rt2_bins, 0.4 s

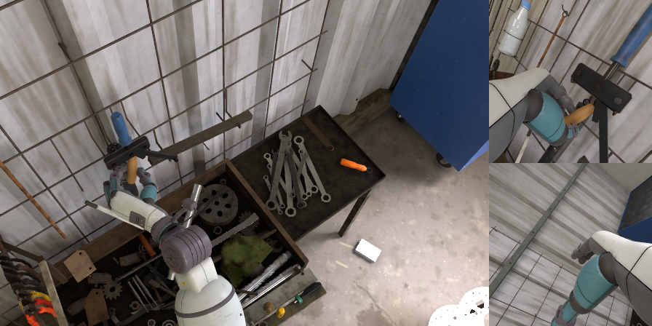R 645 -29 833, 32 95 -1, 95 -32 -3, 119, tips 21 -14 152, 30 130 154, 6 130 155. L 546 716 422, 88 31 -37, 25 -95 -21, 18, tips 20 -37 153, 29 -76 154, 5 -76 154. Camera 60 396 1495, 46 5 -89, 16 -99 3

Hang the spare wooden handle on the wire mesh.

0 128 128 128 128 128 128 0 128 128 128 128 128 128 128 128 128 133 131 125 128 128 128 248 128 128 128 128 128 128 128 128 128
